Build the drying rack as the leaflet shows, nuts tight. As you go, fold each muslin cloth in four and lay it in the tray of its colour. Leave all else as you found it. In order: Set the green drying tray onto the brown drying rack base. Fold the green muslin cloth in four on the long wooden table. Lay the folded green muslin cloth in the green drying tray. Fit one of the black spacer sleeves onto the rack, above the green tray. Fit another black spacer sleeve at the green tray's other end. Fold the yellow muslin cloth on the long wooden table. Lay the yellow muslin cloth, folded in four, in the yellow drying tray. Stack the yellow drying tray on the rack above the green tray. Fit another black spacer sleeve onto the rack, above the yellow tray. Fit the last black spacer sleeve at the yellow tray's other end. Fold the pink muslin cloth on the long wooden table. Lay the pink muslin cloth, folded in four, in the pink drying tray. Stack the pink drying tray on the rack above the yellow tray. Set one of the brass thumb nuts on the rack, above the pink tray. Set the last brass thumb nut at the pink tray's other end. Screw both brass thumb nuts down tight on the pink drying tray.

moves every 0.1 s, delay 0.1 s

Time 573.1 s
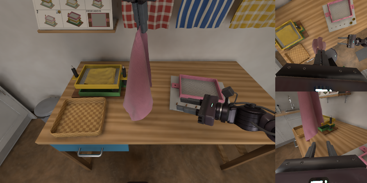C547 R543600326420532551554500584036e630558223 L504534341514598514581496441002e449483262 E500547

R494499500 L495500500501513501500e500502505
R495498500501501501500 L496500500502513501500e500503506
R495498500501501502500 L496500500501513501500e500502505
R494498500501501502500 L496499500501513501500e500501502
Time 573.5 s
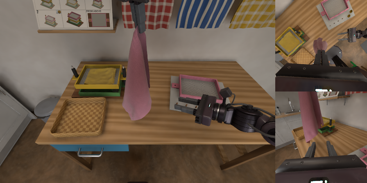C547 R541600327420530552555500584036e630557225 L502534342515598512567499426002e448483262 E500547

R494498500501501501500 L496498500502513501500e500500501
R494499500501501501500 L495499500502513501500e500501501
R494498500501501502500 L495499500501513501500
R495498500501501502500 L496500500501512501500
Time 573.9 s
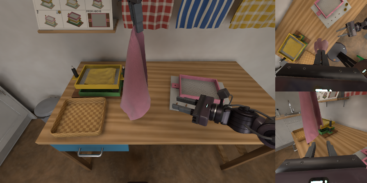C547 R539600327420527554556500583036e631557226 L501534342516598511553501415002e447483262 E500547

R496498500501501501500 L497499500501511501500
R496499499e502495505 L497499499501509500500
R496499499501500500500e501495506 L497499499501507500500
hold
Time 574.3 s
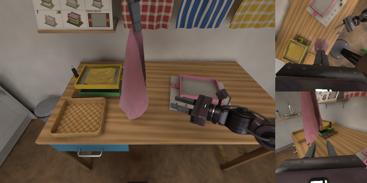C547 R537599328420525555557500582036e631556228 L500534343516598510538503408002e447483262 E500547

hold
hold
L499500498
hold
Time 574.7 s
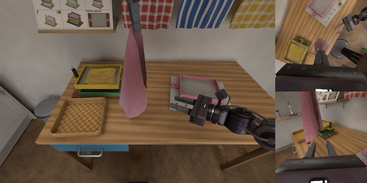C547 R537599328420525555557500582036e631556228 L500534343517598510535503407002e446483262 E500547

hold
hold
hold
hold
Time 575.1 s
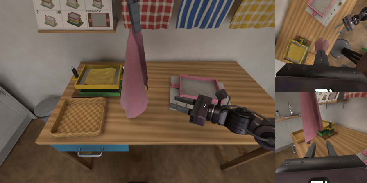C547 R537599328420525555557500582036e631556228 L500534343517598510535503407002e446483262 E500547

hold
hold
hold
hold
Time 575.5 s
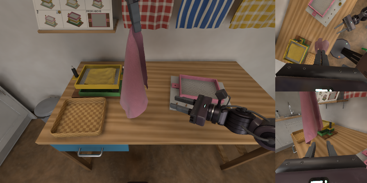C547 R537599328420525555557500582036e631556228 L500534343517598510535503407002e446483262 E500547

hold
hold
hold
hold
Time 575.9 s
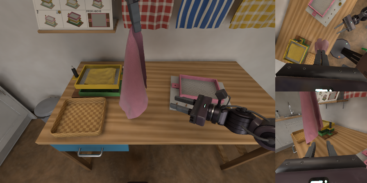C547 R537599328420525555557500582036e631556228 L500534343517598510535503407002e446483262 E500547

hold
hold
hold
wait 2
R495499502500500501500
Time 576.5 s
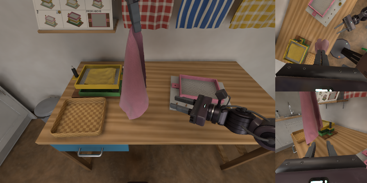C547 R537599328420525555557500582036e631556228 L500534343517598510535503407002e446483262 E500547

R491499506
R487499510501500501500
R484498513502500502500
R481497515502499502500
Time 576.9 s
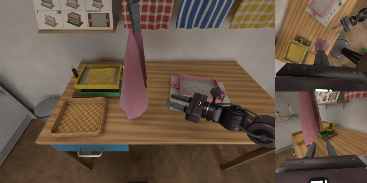C547 R534599331420523555557500582036e631555234 L500534343517598510536503407002e446483262 E500547

R479497516501499502497
R480498515501500502500
R482498513502500502500
R486498510502500501497
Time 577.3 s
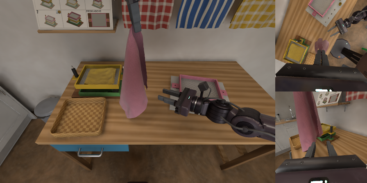C547 R524598339419519555556501583036e630553249 L500534343517598510535503407002e446483262 E500547

R490498507
R495498503
R498499500
hold
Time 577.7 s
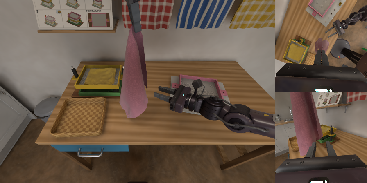C547 R521598341418518555556500583033e628553256 L500534342517598510535503407002e446483261 E500547

hold
hold
hold
hold
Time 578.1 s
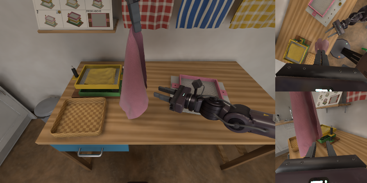C547 R521598342418518555556500583033e628553256 L500534343517598510535503407002e446483262 E500547

hold
R500499500
R500500500
hold
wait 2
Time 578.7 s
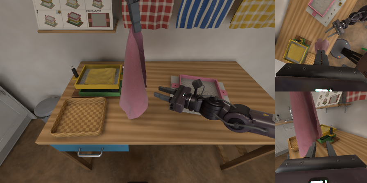C547 R521598342418518555556500583033e628553256 L500534343517598510535503407002e446483262 E500547

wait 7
R495498500
R491497502
R487497504
R485497506
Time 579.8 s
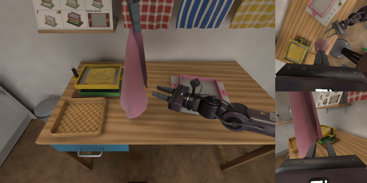C547 R519598343418518555556500583033e627553258 L500534343517598510535503407002e446483262 E500547

R482497507
R482498509
R483499509
R485500509
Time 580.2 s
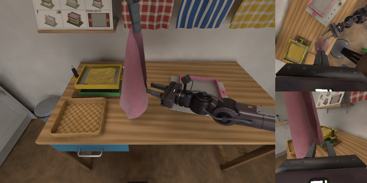C547 R512597347418518555556500583033e624553266 L500534343517598510535503407002e446483262 E500547

R488499507
R491499505
R495499501500500501500
R498499499
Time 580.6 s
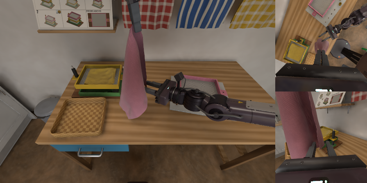C547 R507597350418518555556500583033e621553272 L500534342517598510535503407002e447483261 E500547

hold
hold
hold
hold
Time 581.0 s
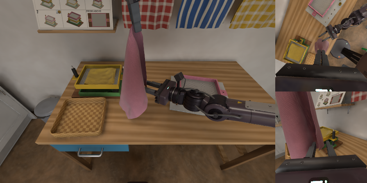C547 R507597350418517555556501583033e621553272 L500534342517598510535503407002e446483261 E500547

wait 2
R499500499500500499494
R499501499500500499487
R499502499
R499502499500500500483
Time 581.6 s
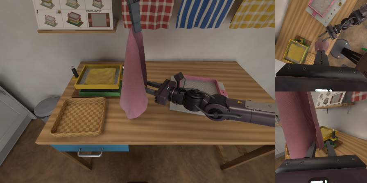C547 R507597350418518555556500583030e621553272 L500534342517598510535503407002e447483261 E500547

R499502499
hold
R499500498
R499500498500500500494
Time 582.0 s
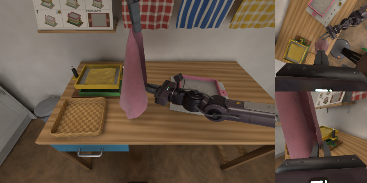C547 R507599350418518555556500583013e620554272 L500534342517598510535503407002e447483261 E500547

R499500499500500500494
R499499499500500500495
hold
hold
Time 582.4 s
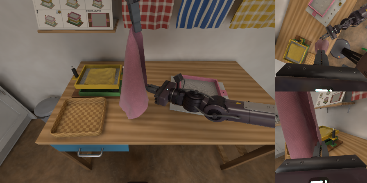C547 R507599350418518555556500583004e620554272 L500534342517598510535503407002e447483261 E500547

hold
hold
hold
hold
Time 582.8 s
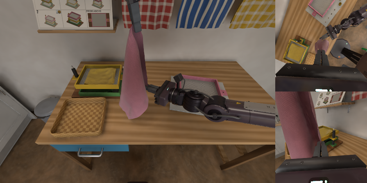C547 R507599350418518555556501583002e620554272 L500534342517598510535503407002e447483261 E500547

hold
R502497498500499498500 L498499498501501499500e498503506
R505495497499498497500 L496498498501502497500
R507493496497496495500 L494498497501502496500
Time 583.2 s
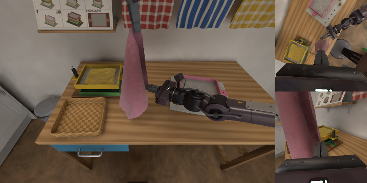C547 R508598349418519554555500584002e621553272 L500534342518598510535504406002e446483262 E500547

R509491495497495494500 L493498496502503495500
R511490494496495492500 L492497496502503494500e477504506
R512489493496495492500 L492497496502503493500
R513488493496494492500 L492498497502504493500
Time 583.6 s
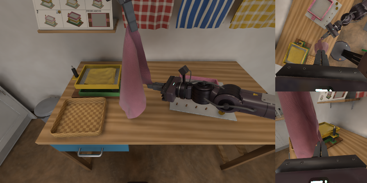C547 R513594348417530547549499587002e623549267 L497533342526596512531503405002e437484263 E500547

R513489494496493491500 L492497497502504493500
R514489494496494491500 L492497496502503493500e475509506
R514488493495494492500 L492497495502503493500e475510507
R513488493496494492500 L491497496502504493500e476510505
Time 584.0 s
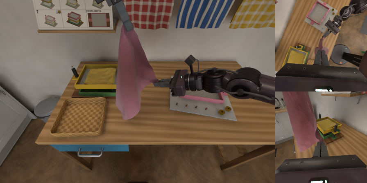C547 R519590345418543537541499591002e625545262 L494532340537592513526503404002e425486264 E500547

R512488493496494491500 L492498496502504493500e477511503
R512488492497495490500 L492500494502503493500e476512502
R511487491498495490500 L492501493502503493500e474513501
R510485490499495490500 L492503491502504493500
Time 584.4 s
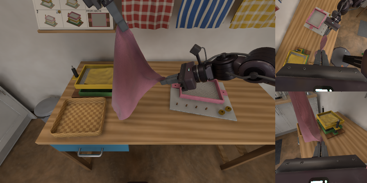C547 R525585343421554529534500594002e625541260 L491532339546588514522504403002e414491265 E500547

R509485489499496490500 L492504491502504493500
R510486489499496490500 L493504491502503492500
R510486489499495489500 L493504491502503492500
R510485489499495489500 L493504491502504493500
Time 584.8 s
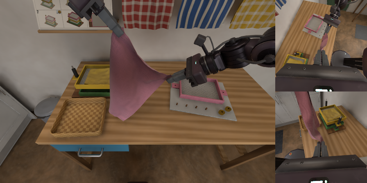C547 R530579338429567522527496596002e625536260 L488534335557581514517505402002e402498264 E500547

R510485489499496490500 L492504491502504493500
R510485489498496490500 L493504491502504492500
R511485489498496490500 L493504490502503492500
R510485489499496490500 L493505491502503493500
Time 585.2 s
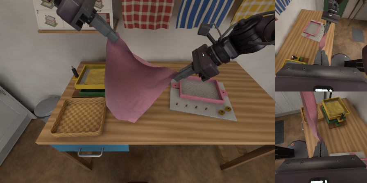C547 R535572334440578516519495598002e623530261 L485536332567573513512506401002e392506262 E500547

R510485488499495490500e490479502 L493506490501504493500
R510482487500495490500 L494509488502505493500
R509480485502495490500 L495514487503505493500
R508479484502495491500 L495517486503505493500
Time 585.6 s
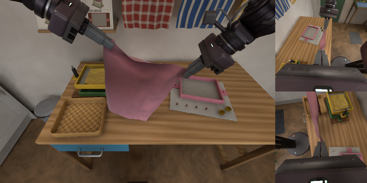C547 R540566329449585512513493599002e620522260 L483539328574566511508508401002e384515258 E500547

R507479484502495491500 L495518486503506493500
R507479485502495492500e490478493 L496518487503506493500
R506481486502496493500e490478490 L497516488503505494500
R505485489502497494500e492483493 L498512489502503495500
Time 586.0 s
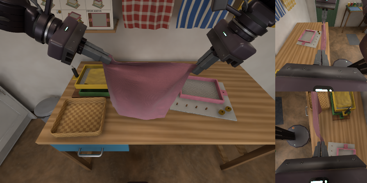C547 R543556322461591512503488599002e617514258 L481548323582556507500513401002e377526255 E500547

R504490492501497495500 L498508492502502497500
R503494495 L499504496501502498500
hold
hold
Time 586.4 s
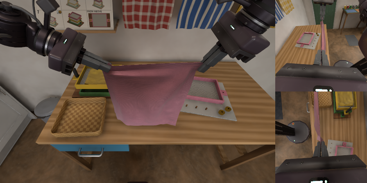C547 R545552320466593512499487599002e615509255 L481551320585552505497515401002e375531252 E500547

R501500499
L500499498
hold
hold
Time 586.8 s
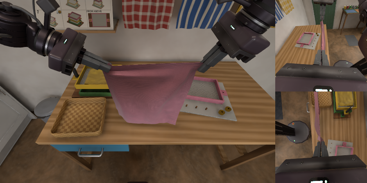C547 R545552320466593512500487599002e614509255 L481551320585552505497514401002e374531252 E500547

hold
hold
hold
hold
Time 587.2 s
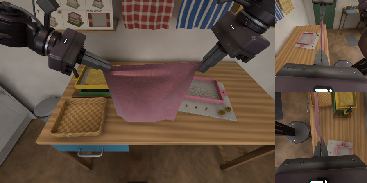C547 R545552320466593512500487599002e615509255 L481551320585552505497514401002e375531252 E500547

hold
hold
hold
hold
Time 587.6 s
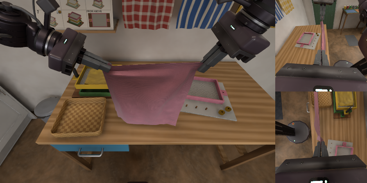C547 R545552320466593512500487599002e615509255 L481551320585552505497514401002e375531252 E500547

hold
hold
hold
hold
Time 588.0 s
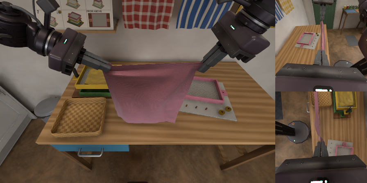C547 R545552320466593512500487599002e615509255 L481551320585552505497514401002e375531252 E500547

hold
hold
hold
hold
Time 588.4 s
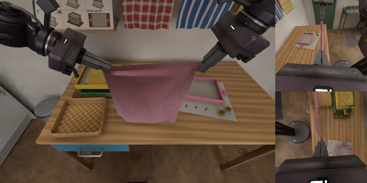C547 R545552320466593512500487599002e615509255 L481551320585552505497514401002e375531252 E500547

hold
hold
hold
hold
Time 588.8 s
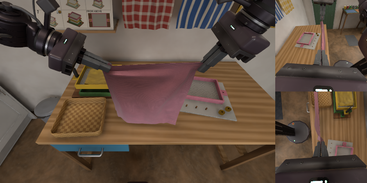C547 R545552320466593512500487599002e615509255 L481551320585552505497514401002e375531252 E500547

hold
hold
hold
hold
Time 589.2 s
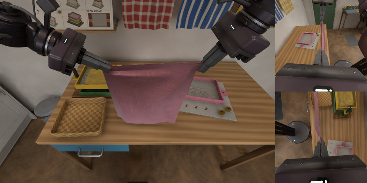C547 R545552320466593512500487599002e615509255 L481551320585552505497514401002e375531252 E500547

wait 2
R500503496 L499503495500499501500
R499507492500500501500 L498507491499499501500
R499510488499500501500 L497510487499499500500
R499513486498500502500 L497513483498499500500
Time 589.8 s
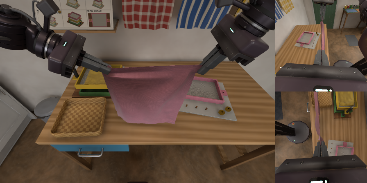C547 R544554318466593512500487599002e616511255 L480553319585553506498514401002e374532251 E500547

R497516486 L497515483498498501500
R497517488499499502500 L497517486498498501500
R498516498500500501500 L497517497500499500500
R498516510501500499500 L497516509
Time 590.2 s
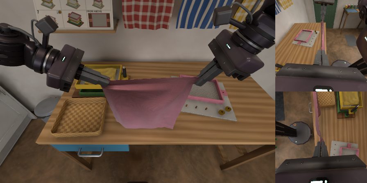C547 R543560314464593511500489599002e620516254 L479558313585553506500512401002e371539247 E500547

R498516518502500497500 L496515518502500501500
R499515522502500497500 L497515522503500501500
R500515522502500497500e491494512 L498515521
R500515521502501498500e491494512 L499514520502500500500
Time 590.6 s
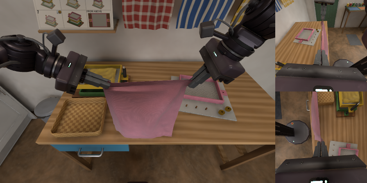C547 R542568320466593512499487599002e618516258 L478567319584553508501514401002e372538250 E500547

R501515521502501498500 L499514521
R501515521502500497500 L499514521502500500500
R501515522502500497500 L500515522502500500500
R501516522502501497500 L499515522
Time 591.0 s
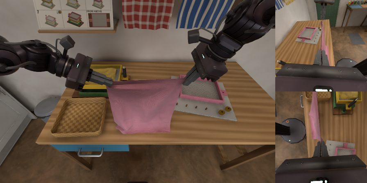C547 R542574330470594514500485599002e614514264 L478573328585553509500516401002e374535256 E500547

R501516521 L499515521
R501516521501500498500 L500515520501499500500
R501516521 L500516520
R501517520 L499516520
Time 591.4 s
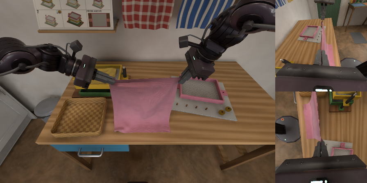C547 R542581338473595516500483599002e610514270 L477579337585553509500516401002e378534263 E500547

R501517520500500499500 L500516520
R501517520500500498500 L500516520
R500516520 L499516520
R500516520501501499500 L499516520
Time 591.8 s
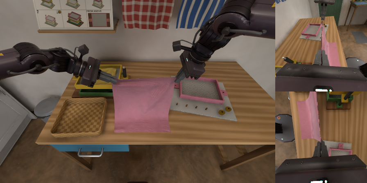C547 R542588347475595516499484599002e605515277 L478587346585552510501517401002e381535270 E500547

R501516519501501499500e485502515 L500516520
R501517519501500499500 L500516520
R501516520501500499500 L499516519
R501516520500500498500e486511519 L499516519
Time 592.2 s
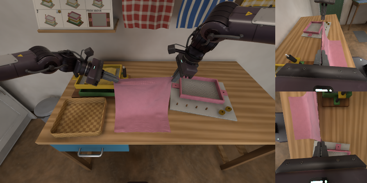C547 R542597357477596516500483599002e600516283 L477595357585553510501517401002e386536278 E500547

R501515518e487515519 L500515518
R500514515e488513516 L500513516
R501510512501501499500 L500510512
R501506508 L499506508
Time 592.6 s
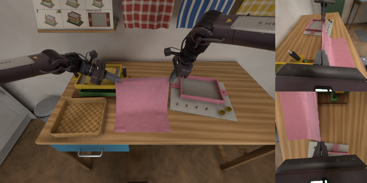C547 R542604366478596516499484599002e595521289 L477602365585552510501517401002e391540284 E500547

R500503503 L499502503
R500500500 L500500500
hold
hold
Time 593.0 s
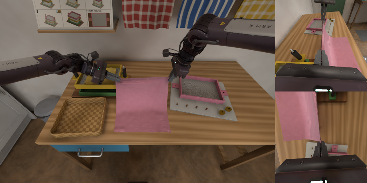C547 R542606369479596517500483598002e593522291 L477604367585552510501517401002e393541286 E500547

hold
hold
R501499498
R502499498
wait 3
R501501495 L499501495501500502500
